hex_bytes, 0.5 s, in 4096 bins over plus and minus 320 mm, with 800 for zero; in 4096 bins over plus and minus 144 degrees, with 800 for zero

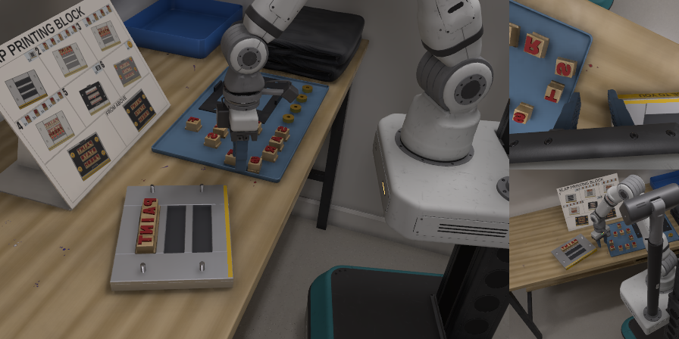R -1 591 848, 0 100 -1, 13 -1 -99, 38. Camera 655, 3 59 81, 100 -5 0

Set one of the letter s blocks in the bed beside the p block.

8B771585C8038028DBA79
